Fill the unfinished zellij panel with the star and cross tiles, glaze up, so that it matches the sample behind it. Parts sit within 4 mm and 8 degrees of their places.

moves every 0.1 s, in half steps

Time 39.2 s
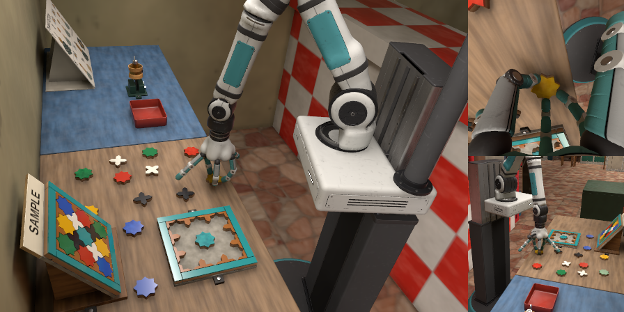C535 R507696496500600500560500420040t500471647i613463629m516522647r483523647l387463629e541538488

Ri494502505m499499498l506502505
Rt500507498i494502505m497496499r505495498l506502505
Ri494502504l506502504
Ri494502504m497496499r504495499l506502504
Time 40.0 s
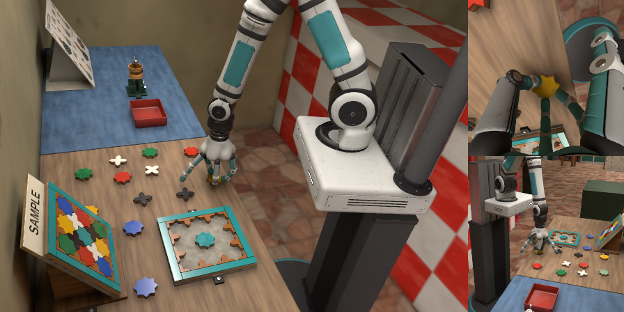C535 R507696496500600500560500420035t500475645i600468639m516520646r484521646l400468639e541538488

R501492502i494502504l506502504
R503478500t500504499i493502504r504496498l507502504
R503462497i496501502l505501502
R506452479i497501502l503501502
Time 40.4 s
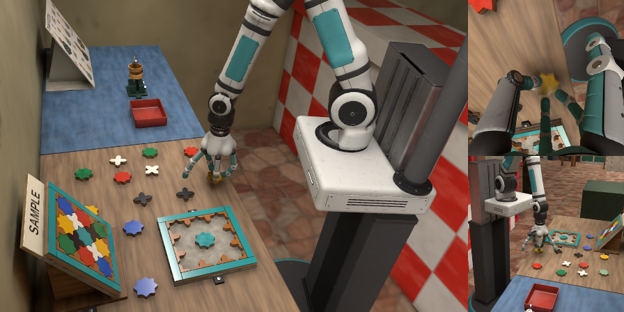C535 R508691495500600500560500420029t500478645i594470643m514518645r486518645l407470643e546535486

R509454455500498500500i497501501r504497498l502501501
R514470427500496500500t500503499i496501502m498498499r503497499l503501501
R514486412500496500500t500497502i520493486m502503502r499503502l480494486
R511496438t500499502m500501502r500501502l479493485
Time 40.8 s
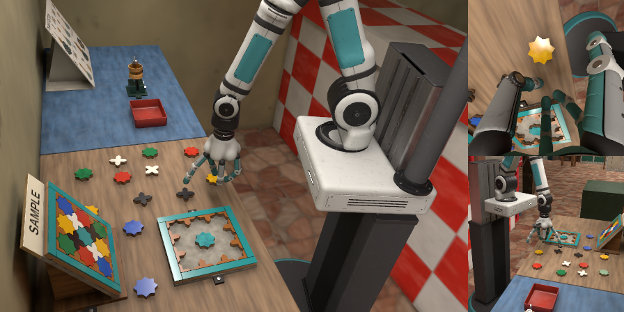C535 R510685482500600501561501421025t500480645i595469642m512517644r488516645l404469642e553531478

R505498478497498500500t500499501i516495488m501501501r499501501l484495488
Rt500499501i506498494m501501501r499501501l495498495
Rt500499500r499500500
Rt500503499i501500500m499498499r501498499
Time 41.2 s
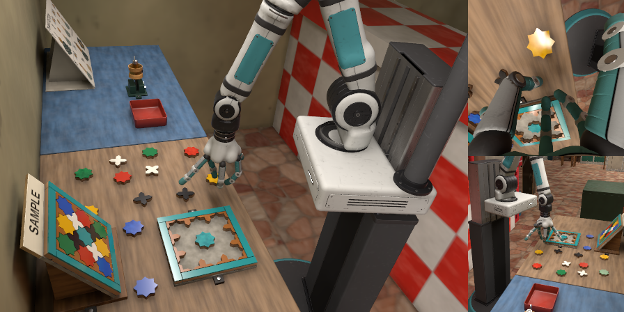C535 R510685479500600500562500422029t500478646i612464630m513519646r487518646l391465633e554530477

Rt500499500i501500500m500501500r499501500l498499498
R499498517t500495500m503504500r497504500l498499498
R495498541500502500500t500490501m505507501r495508501
R492504562500504500500t500489501m506509501r494509501l496499496
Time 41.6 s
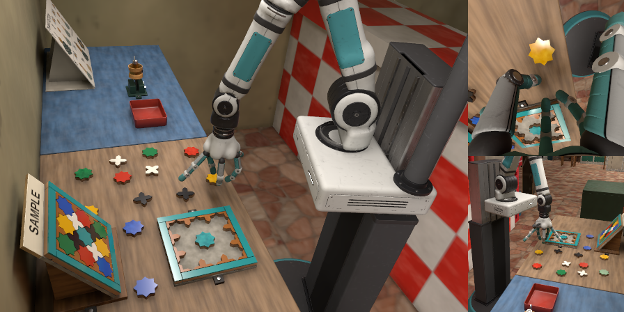C535 R509685484500600500561500421040t500472647i613463629m516523646r484522646l391464633e553531479

R491516573500504500500t500492500m505507500r495507500
R492520565
R495518546501502502500m502502500r498502500
R497510524501502502500t500499500
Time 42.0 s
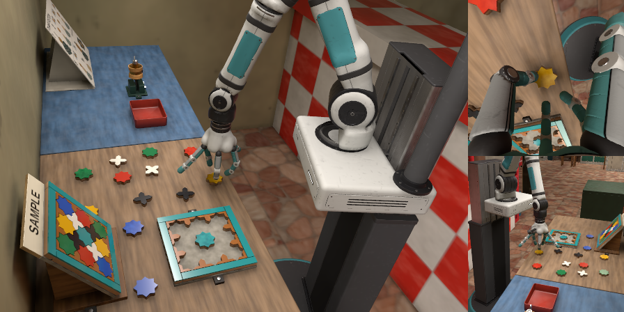C535 R508689496500600499560500420053t500466646i613463629m520528646r480528646l391465633e549533486

hold
R501500502
hold
hold
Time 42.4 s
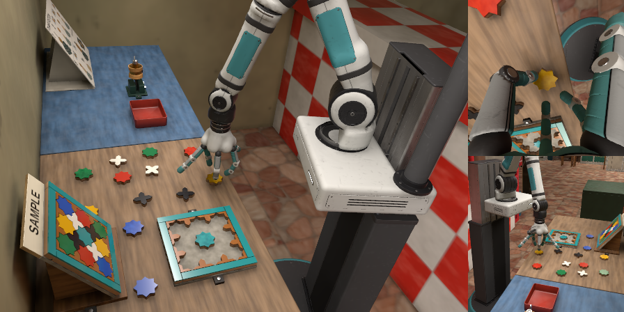C535 R507689496500600500559500420054t500465646i613463629m521528647r479528647l391465633e548534486

R503510500
R503528500r501500500
R503534500t500504500m498497500r503497500
R501528502t500507500m495494500r505494500
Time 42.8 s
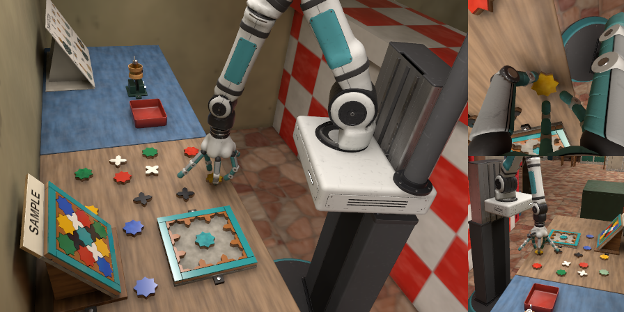C535 R508694496500600500559500420052t500466646i613463630m520528647r480527647l391465633e543537487

R501516502t500510500m494491500r506492500
R501506502t500510500m494491500r506492500
Rt500502499m499499499r501498499l497499497
Rt500503497i497501502m498499497r502496497l499500499
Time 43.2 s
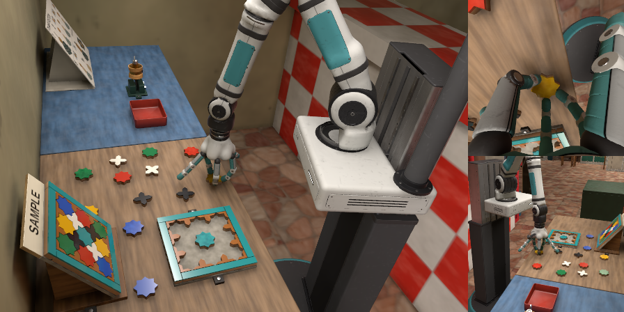C535 R507696496499600500559500420038t500473647i612464630m516521647r484523647l391465633e542538488

Ri496501504l501500501
Rt500507498i495502504m496496499r505494498l501500501
Ri494502505l501500501
Ri494502505m496495499r505494498
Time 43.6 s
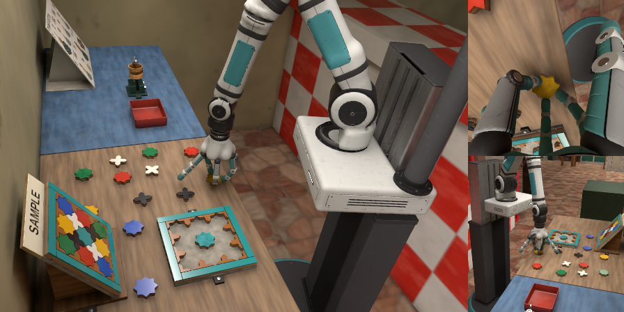C535 R507696496499600500559500420036t500476646i606466635m515521647r484522647l393465635e542538488

Rt500506498i494502505m496495498r506493497l503501502
R504500502t500507497i494502504m495494497r506492496l504501503
R504496502t500508497l504501503
R503484500i496501502m495494497l506502504
